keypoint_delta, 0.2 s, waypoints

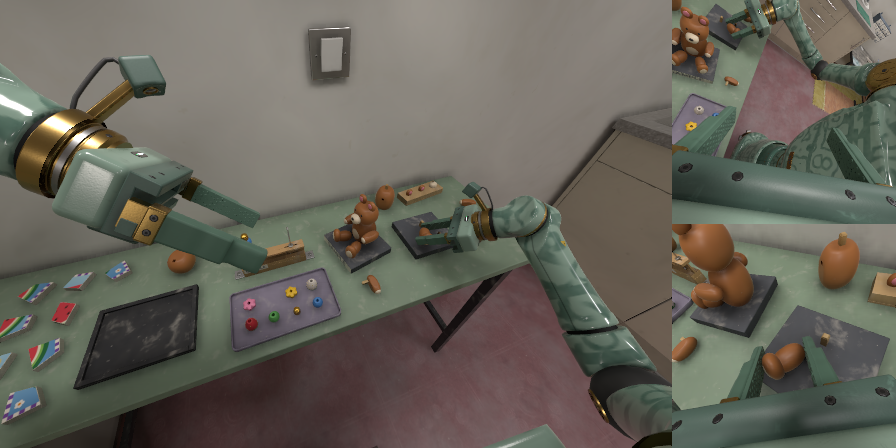R 222 445 413, -70 60 39, 48 0 87, 44. L -91 181 170, 79 61 1, 34 -42 -84, 110. Base. Head -14 45. Camera 495, 0 71 71, 100 0 0

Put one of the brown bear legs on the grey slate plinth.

R500506500504500509495500492 L500500501 B500500500
